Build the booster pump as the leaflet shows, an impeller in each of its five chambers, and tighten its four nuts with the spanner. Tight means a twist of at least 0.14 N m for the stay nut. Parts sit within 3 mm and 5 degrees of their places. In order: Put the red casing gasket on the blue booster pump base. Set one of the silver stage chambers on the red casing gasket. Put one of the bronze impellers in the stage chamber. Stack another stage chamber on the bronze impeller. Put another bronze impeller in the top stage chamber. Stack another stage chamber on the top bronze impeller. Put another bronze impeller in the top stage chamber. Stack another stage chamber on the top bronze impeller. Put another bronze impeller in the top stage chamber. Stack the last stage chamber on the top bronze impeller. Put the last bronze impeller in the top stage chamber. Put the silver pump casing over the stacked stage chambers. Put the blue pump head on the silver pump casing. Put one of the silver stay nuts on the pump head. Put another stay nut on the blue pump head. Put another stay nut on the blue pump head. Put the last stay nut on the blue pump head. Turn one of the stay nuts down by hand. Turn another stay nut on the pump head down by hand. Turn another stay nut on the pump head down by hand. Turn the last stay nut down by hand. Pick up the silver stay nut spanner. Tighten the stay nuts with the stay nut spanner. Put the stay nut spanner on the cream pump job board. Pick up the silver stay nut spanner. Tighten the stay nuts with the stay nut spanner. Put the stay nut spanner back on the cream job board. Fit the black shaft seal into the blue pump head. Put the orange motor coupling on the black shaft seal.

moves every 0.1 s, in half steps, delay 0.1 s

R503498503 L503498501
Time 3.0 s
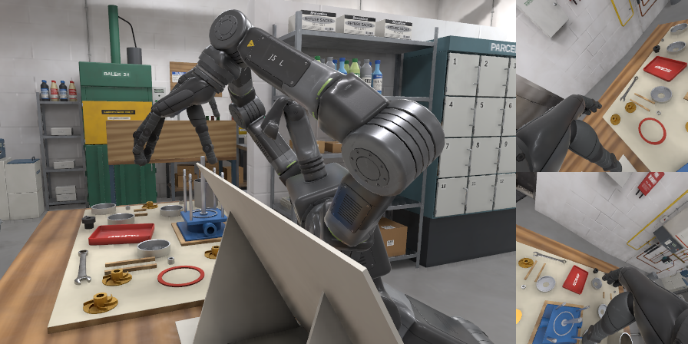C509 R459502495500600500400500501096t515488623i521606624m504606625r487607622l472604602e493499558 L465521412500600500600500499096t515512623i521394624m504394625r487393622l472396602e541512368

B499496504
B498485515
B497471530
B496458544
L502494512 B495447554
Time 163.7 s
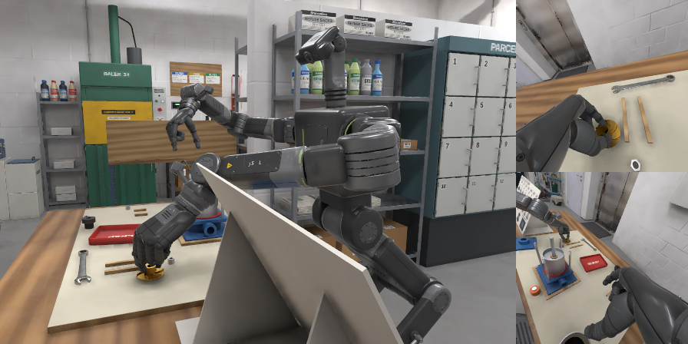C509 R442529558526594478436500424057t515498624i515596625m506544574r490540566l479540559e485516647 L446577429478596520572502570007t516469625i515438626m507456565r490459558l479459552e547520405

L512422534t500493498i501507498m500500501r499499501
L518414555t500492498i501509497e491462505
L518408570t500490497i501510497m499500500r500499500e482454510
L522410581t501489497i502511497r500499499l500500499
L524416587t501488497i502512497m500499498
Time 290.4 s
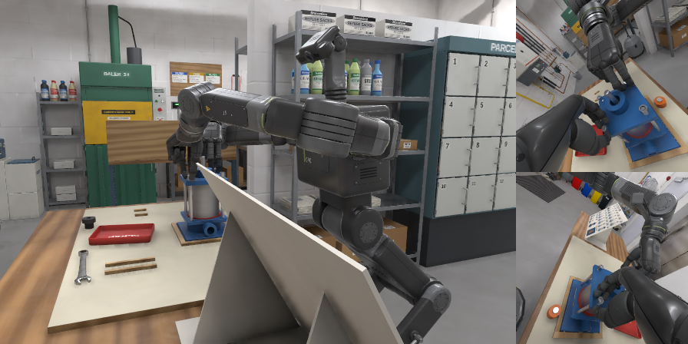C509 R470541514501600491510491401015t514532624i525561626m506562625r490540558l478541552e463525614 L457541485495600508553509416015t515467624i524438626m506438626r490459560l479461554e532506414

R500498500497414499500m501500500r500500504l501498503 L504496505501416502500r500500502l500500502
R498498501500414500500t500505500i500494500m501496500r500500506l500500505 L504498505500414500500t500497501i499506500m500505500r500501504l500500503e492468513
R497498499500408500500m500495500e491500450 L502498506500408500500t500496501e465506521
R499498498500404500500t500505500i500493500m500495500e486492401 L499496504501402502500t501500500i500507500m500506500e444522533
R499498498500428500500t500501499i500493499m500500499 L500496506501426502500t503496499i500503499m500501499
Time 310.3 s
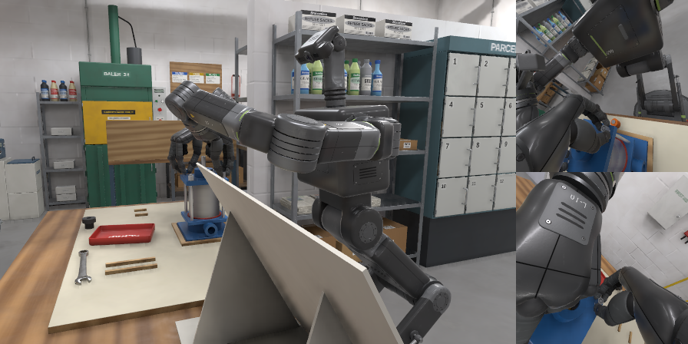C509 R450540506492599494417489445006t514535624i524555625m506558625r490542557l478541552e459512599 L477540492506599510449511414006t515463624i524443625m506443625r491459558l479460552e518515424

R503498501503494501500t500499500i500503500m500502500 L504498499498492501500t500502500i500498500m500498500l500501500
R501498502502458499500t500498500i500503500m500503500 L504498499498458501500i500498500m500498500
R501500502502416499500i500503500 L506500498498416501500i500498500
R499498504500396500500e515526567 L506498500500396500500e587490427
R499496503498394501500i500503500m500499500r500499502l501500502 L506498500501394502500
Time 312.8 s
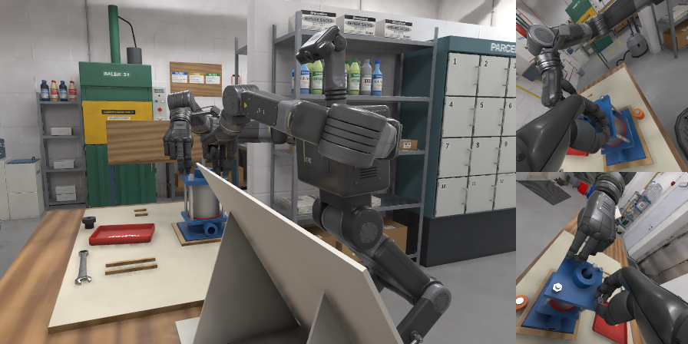C509 R450541506500600490502491400005t515537624i524556625m506556625r491540560l479540554e460520606 L478540492496600508546509412005t516463623i523442625m506443625r490460559l479460554e540510408

R506498500498600501500r500501497l500500498e498502494 L500498500503600501500t500492498i499505498l500499498
R506498498499604498500e489516457 L500498500500606500500
R505498496499612498500 L500498500498612501500r500499499l500499499
R505498496500598500500t501506498i499497499m500498499 L500496500500596500500t500495499i500503500m500503499
R503498497501556502500t500501500i500499500m500499500r500499501l500500501 L502498499500554500500t500499500i500500501m500501500r500500501l500500501
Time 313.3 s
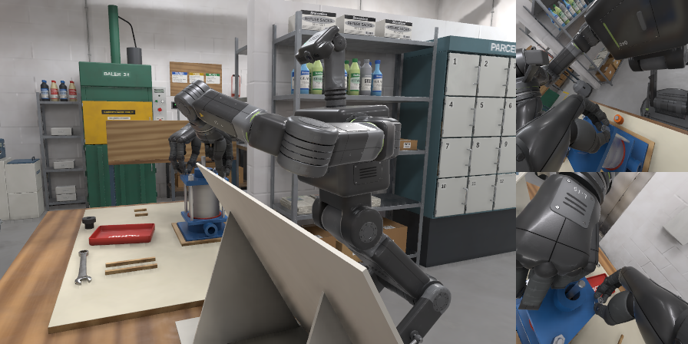C509 R450541506493599493426490434005t515537624i524556625m507556625r491541557l479540552e459518603 L477540492504599510462510408005t515463624i523442625m506443625r490459557l478459551e523516420

Rt500499500i500501500m500501500 Lt500501500i500499500m500499500r500501501l500501501
R502498499502500499500t500499500i500502500m500502500 L504498499498500501500t500501499i500498499m500498499
R503498501500476500500t501499500i500503500m500503500 L504498499498476501500t500502499i500497499m500498499
R503498501500436500500t501498500i500503500m500503500 L506498498498436501500m500498500e552494450
R501498504500404500500t501498500i500503500m500503500e515518565 L506498500500402500500
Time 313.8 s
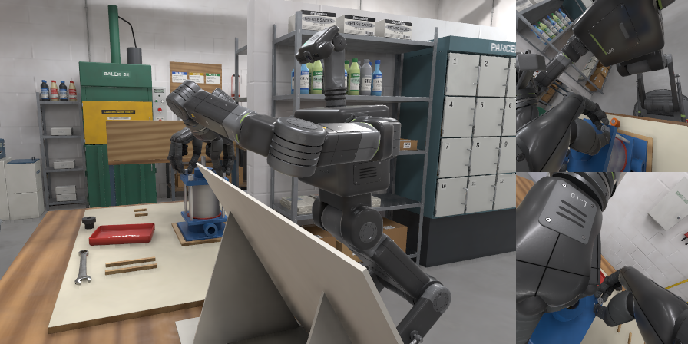C509 R450541506492599493422490438010t515534624i524559626m507559625r491540558l479540553e458516598 L478540492505599509457510410010t515465623i524439625m506441625r490460558l478459552e518517424

R499498504500392500500m500503500 L506498500501390502500i500500501
R499496503498394501500t500500499m500501500 L506498500501392502500i500501500
R496498501497398499500t499500500i500501500m500501500r500500502l500500502 L504498501501398502500e577460454
R496496501497404499500t500499500r499501505l500499504 L503496503503402501500
R498496501497408499500 L503496503503408501500
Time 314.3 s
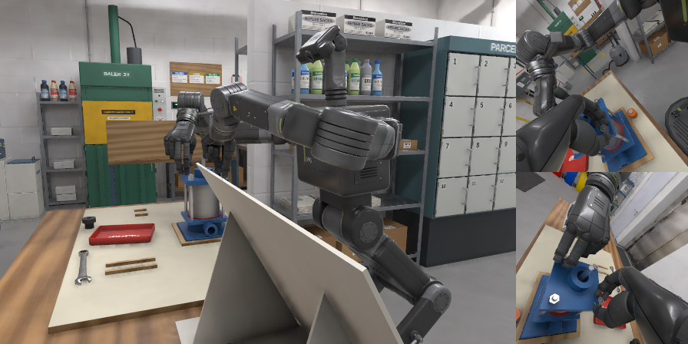C509 R450541506499600490497490401014t515533624i524562626m507562625r491540559l479540554e460522607 L478541492496600508540509409012t515466623i524439625m506439625r490460558l478459552e537512410

R500498500500410500500r500500504l501499503 L506496504503408501500
R499498498500408500500r500500502l500500502 L506498504501410502500
R497498499500408500500t500502500i500497500m500497500r500500503l500500503 L504498505501408502500t500501501i500498500m501502500r500500508l501502507e469488520
R497498499500400500500t500504500i500494500m500495500 L502498506501400502500t500499501m501504500e433502539
R499498498500392500500 L499496504501392502500t500498501m501500500
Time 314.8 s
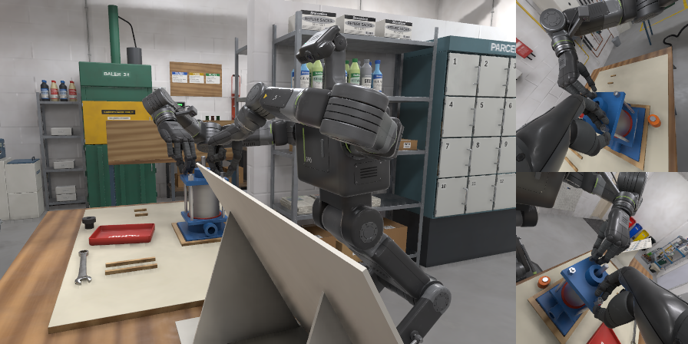C509 R450540506507599492567489426013t515532624i524561626m507561625r490540565l478539559e458524591 L479541492491600504592510463012t515466624i524438625m506440625r490460562l478461556e540502409

R502498499500420500500t500504500m500495500e502468410 L499496504501420502500t500496501i500499501
R501496502501466502500t500504500i499499499m500495500 L501494504498464501500t500496500i500499500
R502498506501526504500t500499500m500495500e496494537 L503498503497524499500t501497499i500501500m499503500
R504498505501574502500t500503499i499495499m500498499l501500499 L503498501497572499500t501493497i499503499m499505499r500500498l500499498
R504500505500598500500t501508497i499493498m499497497r500500497l501500498 L501498497500598500500t501489496i499505499m499507498r500500497l501500497
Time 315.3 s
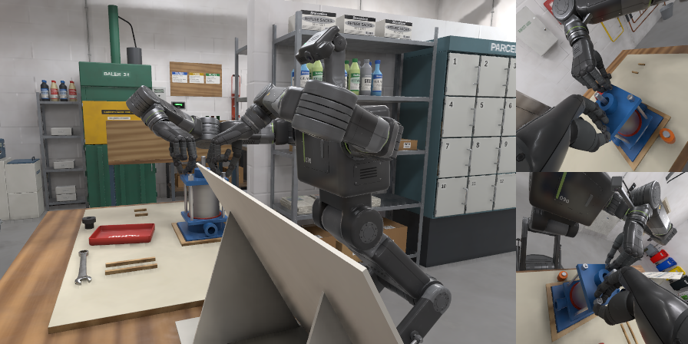C509 R450540506509599495586490450008t515534625i524559626m507556626r490541566l478539560e458519577 L478540493490600500599510493010t515464625i524437625m506441626r490460566l479461559e529501416

R502500506500600500500t502513496i499492498m499496497l501500497 L501498497503600501500l501500497
R504498505500598500500i499494498m499495497r500500497 L499498498503598501500m500506497r500500497l501499497
R503498503498596501500t503511497r500500497l501500497 L499498498502594499500t499491497m500507497r500500497l501500498
R505498502498596501500r500500497 L500498500500594500500l500500498e489526504
R505498502498596501500i498493498r500500497l501500497 L498498501501594502500t498491497r500500497l500500498
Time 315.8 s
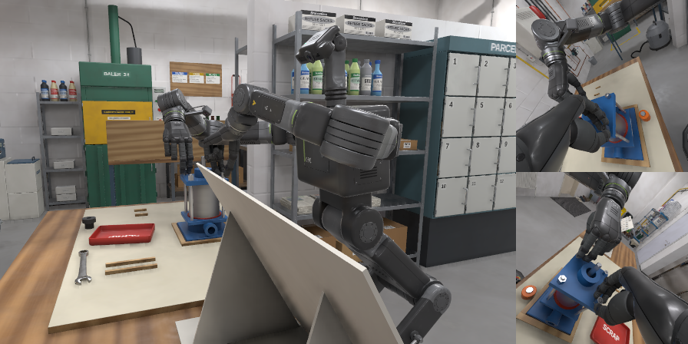C509 R450541506502600491523491403005t515536624i525557626m506555625r490540562l479539556e459522601 L478540492494600508563510423006t516462624i523440625m506442625r490460561l479461555e541511408

R506498500498596501500 L500498500501596502500
R506498500498598501500t501509497r500501497l500500498e500492506 L500498500500600500500t498491497r500499497l500499498
R506498498498602501500 L498498501500604500500
R506498498500610500500t501510497i498492497m500495498r500501497l500501498 L499498503500610500500e412510569
R505498496500606500500t501507498i499495498m500497499r500500499l500501499 L501498502500606500500t499494498m500505498
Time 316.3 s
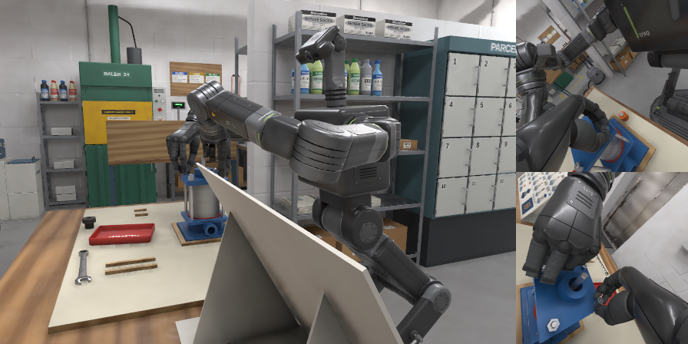C509 R450541506494599492444490418004t515537624i524556626m506555625r490541558l479539553e460518607 L478540492502599510486510402006t516462624i523440625m506442625r491459557l479460552e528518415

R503498497498570501500t500502500i500499500m500499500r500500501l500500501 L503498501500570500500t500498500i500501500m500501500
Rt501500500i500501500m500501500 Lt500501500i500499500m500499500r500500501
R504498501503502501500t501500500i500502500m500502500r500500501 L504498501498502501500t500501500i500498500m500498500
Rt501499499i500503500m500503500 L504498499498496501500t500501499i500497500m500498499
R502498499t500498500i500503500m500503500 L502498499i500498500
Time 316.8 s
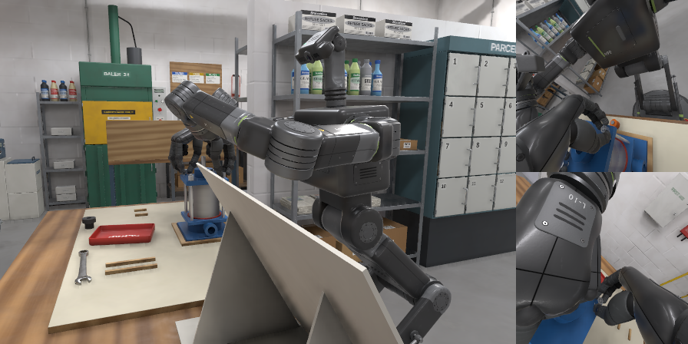C509 R451540506491599494417489445008t515535624i525558626m506557625r490541559l479539554e458514598 L478540492506599509449511415011t515465624i523439625m506440626r491459558l479460552e517518425

Rt500496500i500504500m500504500 Li500501500m500499500
Rt500497500 Li500503500
Rt500499500i499503500r500500502l500500502
Rl501499502 Li500501500
R503498501500472500500i499500499m501501500l500500502 L502498499500472500500
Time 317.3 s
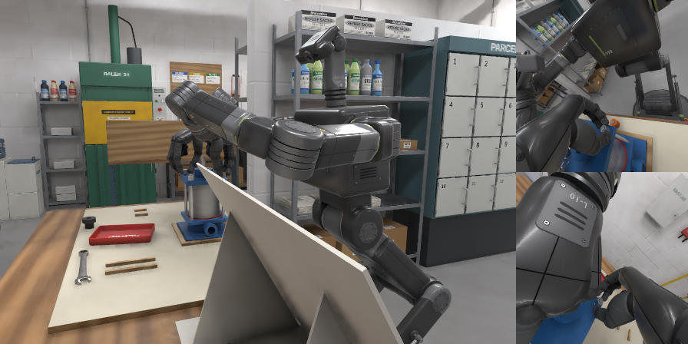C509 R450540506491599495417490445015t515531624i524562626m506561625r491541560l479539555e458514597 L478540492505599509450511414010t516465624i523441625m506439625r491459558l479460552e517518425

R501498504499430498500r500500502l500500502 L504498501500430500500e557496446
R499498504499400498500l500500502 L506498500500400500500
R499496504498392501500r499500502e513524555 L506498500501394502500
R499496503496396501500r499500502l500500502 L504498501501396502500e582474443
R496496501496402499500 L504496501501402502500i500501500e572454457
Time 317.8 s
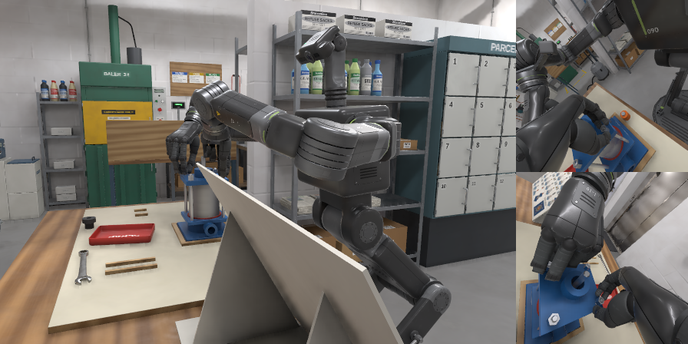C509 R451541506496600492467491406015t515532624i523562625m507562625r490541563l479538557e460518607 L478541492499600510511510401011t516465624i523440625m506439625r491459558l479460552e530517414

R496498501497404499500r500500502 L505496502501404502500
R498498501497406499500r500500502l501500501e489532445 L505498502503406501500
R498498501498408501500 L504498505503408501500
R497498499500408500500r500499501 L503498503500410500500e491468510
R497498499501406502500t500504500i500498500m500497500 L501498504500406500500t499499501i500499501m501504500r499501508l500501507e456500524
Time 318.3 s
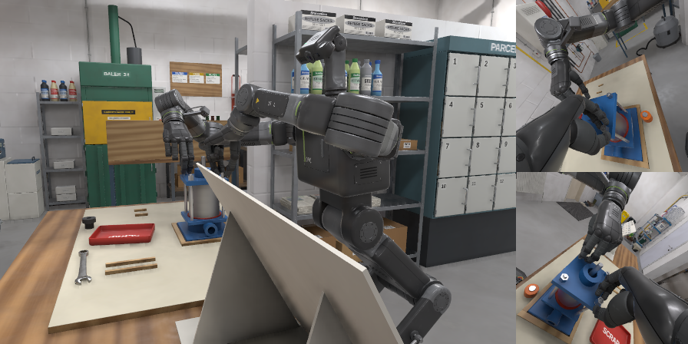C509 R450541506505599491543489410015t515532624i523562625m507562625r490541565l479539559e459524600 L478541492492599506578510439011t516465624i523440625m506439625r491459558l479460552e542506408

R499498498501396502500t500505500i500497500m500496500 L501498504500396500500t499498501m501505500e422510545
R499498498500394500500m500496500e502468380 L499496504501394502500t500497501i500499500m500505500l500501506
R501498497500428500500t500504500i500497500m500495500e503466418 L501494504501428502500t500499499i500502499m500501499
R503496501501476502500t500499500i500501500m500498500 L501496504499474503500t501494498i500504499m499503498r500500499
R504498505501536502500t500504498i500499499m500499499e496498548 L503498503497534499500t502488496i500506499m500503498r500500497l501500497
